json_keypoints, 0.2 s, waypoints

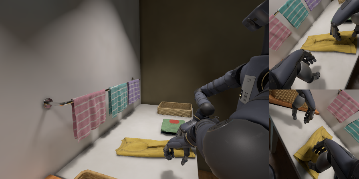R 346 -38 52, 6 3 -100, 85 51 7, 37, tips 14 21 124, 21 72 125, 4 73 125, -12 73 122, -27 76 109. L 375 141 73, 6 -3 -100, -91 42 -7, 37, tips 15 -21 124, 21 -73 125, 4 -73 125, -12 -73 122, -28 -75 109. Base. Camera 313 712 492, 41 -89 -18, -91 -41 -3
{"right": {"points": [338.3, -42.1, 171.8, 321.1, -53.0, 50.1, 369.9, -23.6, 54.0], "thumb": [14.5, 20.9, 123.9], "index": [21.4, 72.5, 125.2], "middle": [3.9, 73.4, 125.1], "ring": [-12.4, 73.2, 121.9], "little": [-27.2, 75.7, 109.5]}, "left": {"points": [366.9, 143.7, 192.6, 348.8, 152.5, 70.9, 400.2, 128.6, 74.8], "thumb": [14.8, -20.9, 124.4], "index": [20.9, -72.7, 125.3], "middle": [3.7, -72.9, 125.5], "ring": [-12.5, -73.4, 121.6], "little": [-27.7, -75.4, 109.1]}, "base": [0.0, 0.0, 0.000]}

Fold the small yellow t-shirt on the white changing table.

{"right": {"points": [342.2, -52.0, 171.4, 325.4, -62.6, 49.8, 373.3, -33.9, 53.5], "thumb": [14.6, 20.6, 123.9], "index": [21.4, 72.5, 125.1], "middle": [3.9, 72.5, 125.0], "ring": [-12.4, 73.3, 121.9], "little": [-28.0, 74.2, 109.5]}, "left": {"points": [357.9, 118.6, 193.0, 339.9, 127.3, 71.4, 390.9, 103.6, 75.2], "thumb": [14.9, -20.3, 124.4], "index": [20.9, -72.2, 125.3], "middle": [3.8, -72.0, 125.4], "ring": [-12.5, -73.2, 121.5], "little": [-27.7, -75.5, 109.1]}}
